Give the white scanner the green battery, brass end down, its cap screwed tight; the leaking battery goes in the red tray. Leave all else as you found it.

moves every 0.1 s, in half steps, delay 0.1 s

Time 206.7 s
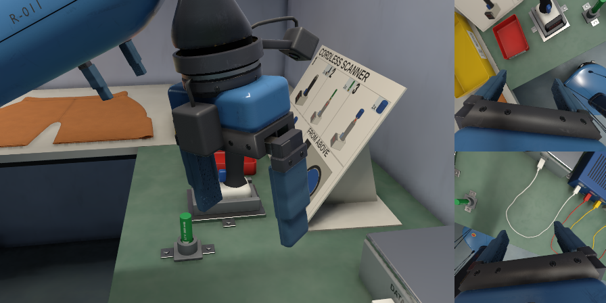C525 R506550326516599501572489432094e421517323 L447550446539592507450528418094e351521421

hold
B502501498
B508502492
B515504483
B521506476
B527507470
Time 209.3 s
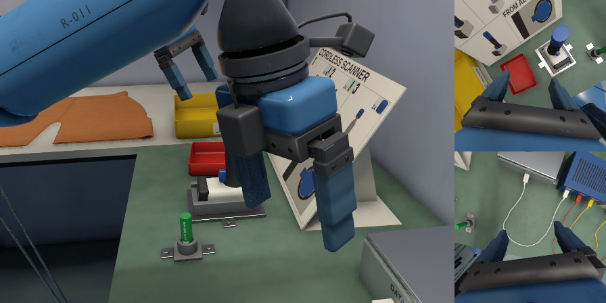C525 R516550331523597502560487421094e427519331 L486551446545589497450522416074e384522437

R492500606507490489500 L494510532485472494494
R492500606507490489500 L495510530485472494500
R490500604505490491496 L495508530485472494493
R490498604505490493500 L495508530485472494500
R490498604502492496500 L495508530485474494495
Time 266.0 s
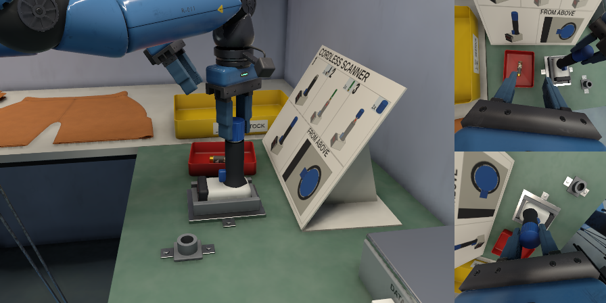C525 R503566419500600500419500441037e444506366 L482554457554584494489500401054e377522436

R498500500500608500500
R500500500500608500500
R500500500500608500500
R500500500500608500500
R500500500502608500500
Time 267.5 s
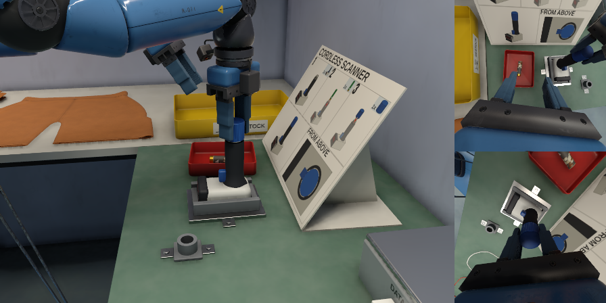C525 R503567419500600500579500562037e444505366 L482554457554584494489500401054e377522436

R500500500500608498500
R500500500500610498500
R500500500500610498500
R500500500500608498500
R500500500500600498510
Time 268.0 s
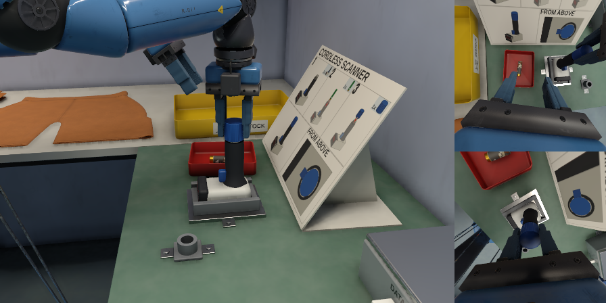C525 R503567419500600500593500464037e444505366 L482554457554584494489500401054e377522436

R500500500500562500500
R500500500500522500500
hold
hold
hold
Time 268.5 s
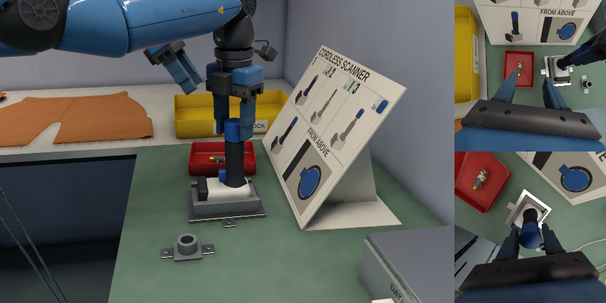C525 R503567419500600500579500439047e444505366 L482554457554584494489500401054e377522436

R500498500500492498500
R500498500500454500500
R498500500500412500500
R500500500500394500500
R500500500498392500500
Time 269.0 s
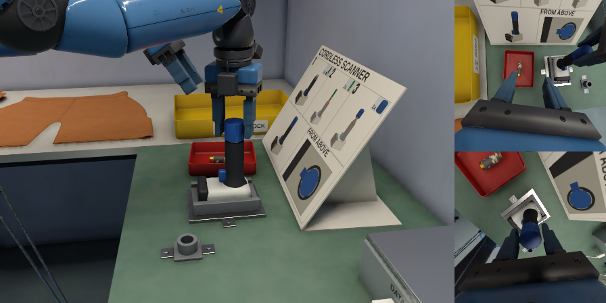C525 R503567420500600500600500490047e444506366 L482554457554584494489500401054e377522436

R500500500500392500500
R500500500500392500500
R500498498500392500500
R498498500500392500500
R498500500500390500500
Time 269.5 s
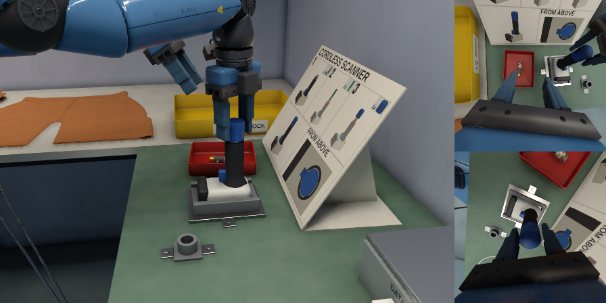C525 R503567419500600500559500580047e444506366 L482554457554584494489500401054e377522436

R500500500500390500500
R500500500498392500500
R500500500498392500500
R500500500500392500500
R500498500500392500500
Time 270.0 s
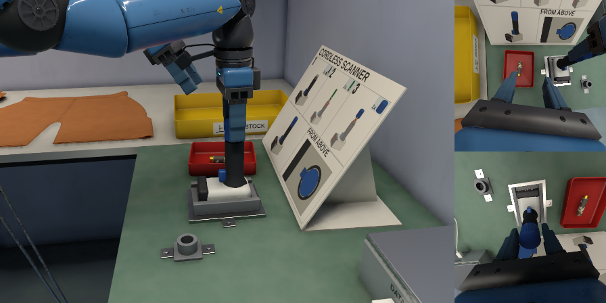C525 R503567420500600500461500592047e444505366 L482554457554584494489500401054e377522436

R500498498500392500500
R500500500500392500500
R498500500500392500500
R498498500500390500500
R500500500498390500500
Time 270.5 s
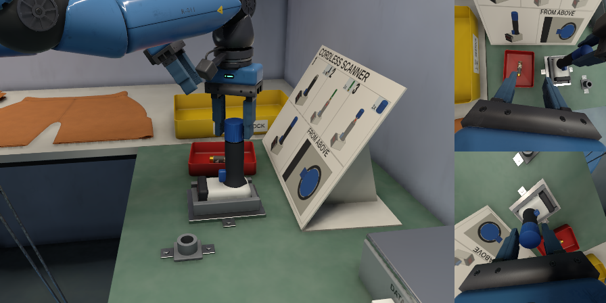C525 R503567419500600500401500513047e443506366 L482554457554584494489500401054e377522436

R500500500498392500500
R500498500500392500500
R500498500500400500500
R500500500500438500500
R500500500500478500500
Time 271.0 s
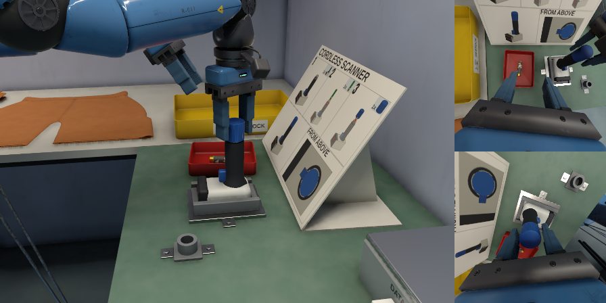C525 R503567420500600500427500431047e444505367 L482554457554584494489500401054e377522436

hold
R500500500500500500460
R500500500500500500460
R500498500500500498460
hold
R498500500500502500460
hold
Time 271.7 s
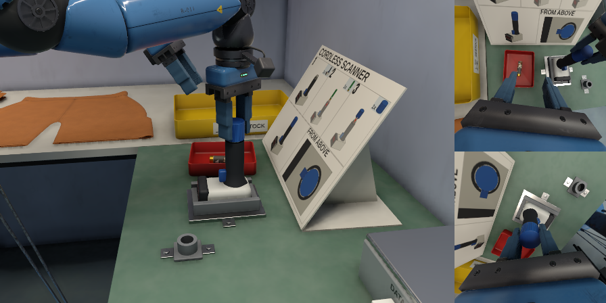C525 R503567420501600500429500430037e444505366 L482554457554584494489500401054e377522436

R498500500500508500500
R498500500500546500500
R500500500502586500500
R500500500502604500500
R500500500502608500500
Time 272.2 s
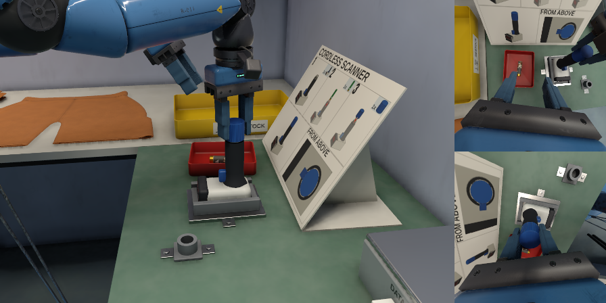C525 R503567419500600500405500468037e444505366 L482554457554584494489500401054e377522436

R498500500500608500500
R500500500502608500500
R500500500502610500500
R500500500502610500500
R500500500500608498500
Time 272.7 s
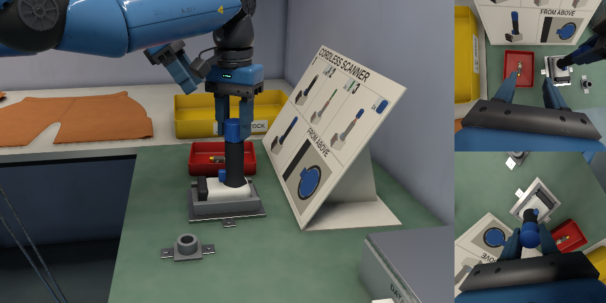C525 R503567419500600500424500566037e444505366 L482554457554584494489500401054e377522436

R500500500500608498500
R500500500502608498500
R500500500502608498500
R500500500500610500500
R500500500500610500500
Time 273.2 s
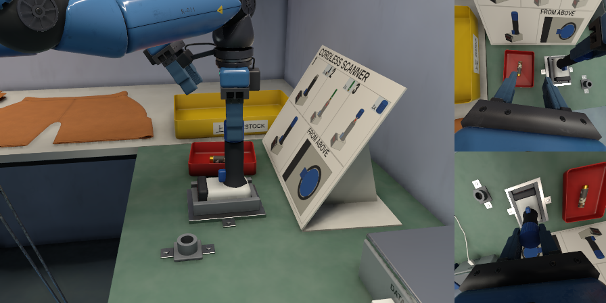C525 R503567419500600500518500598037e444505366 L482554457554584494489500401054e377522436

R500500500500608498500
R500500500500608498500
R500500500500608498500
R500500500500608498500
R500500500500608500500
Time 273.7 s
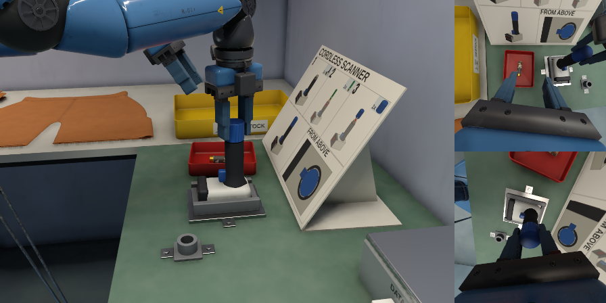C525 R503567419500600500594500535037e444505366 L482554457554584494489500401054e377522436

R500500500500610500500
R500500500500610498500
R500500500500602498510
R500500500500562500500
hold
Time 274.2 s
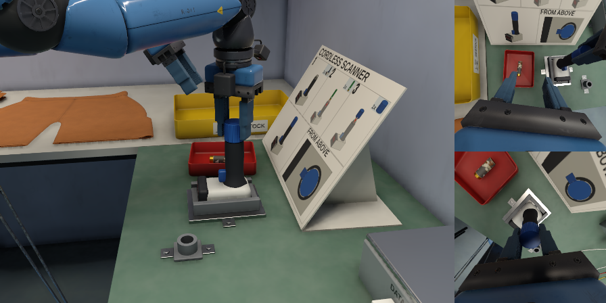C525 R503567419500600500582500442037e444505366 L482554457554584494489500401054e377522436

hold
R500500500500500498500
hold
hold
R500498500500456500500
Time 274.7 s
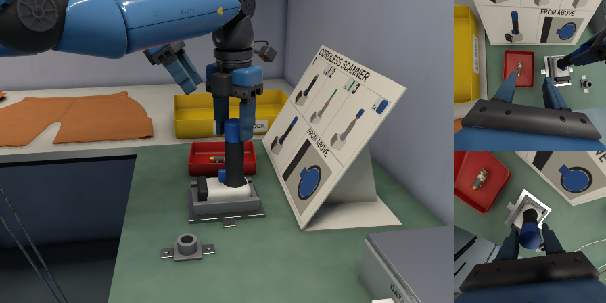C525 R503567419501600500580500440047e443506366 L482554457554584494489500401054e377522436

R500500500498412500500
R500500500498398500500
R498500500500398500500
R500498500500398500500
R500500500500398500500
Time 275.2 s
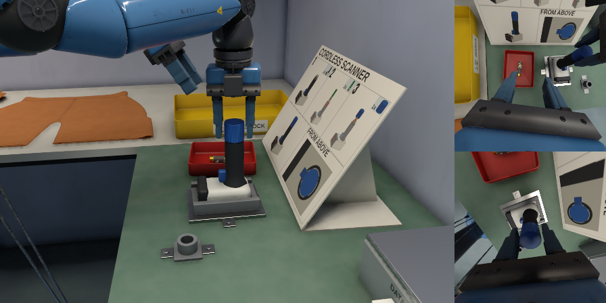C525 R503567419501600500599499517047e443506366 L482554457554584494489500401054e377522436

R500500500500398500500
R500500498500398500500
R500498500498396500500
R498498500498396500500
R498500500500396500500
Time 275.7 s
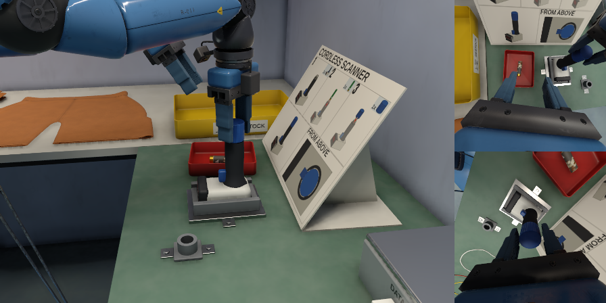C525 R503567420501600500541500591047e443506366 L482554457554584494489500401054e377522436

R500500500500398500500
R500500500500398500500
R500500500498398500500
R500500500498396500500
R500498500500396500500
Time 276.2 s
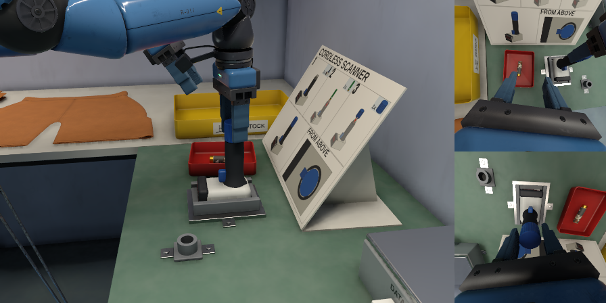C525 R503567419501600500447500584047e443506366 L482554457554584494489500401054e377522436

R500498500500398500500
R500500500500398500500
R498500500498398500500
R500498500498398500500
R500498500500396500500
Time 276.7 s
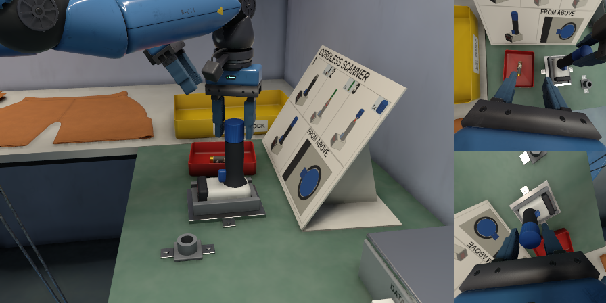C525 R503567419500600500400500502047e444505366 L482554457554584494489500401054e377522436

R500500500500396500500
R500500500500398500500
R500500500500404500500
R500498498500440500500
hold
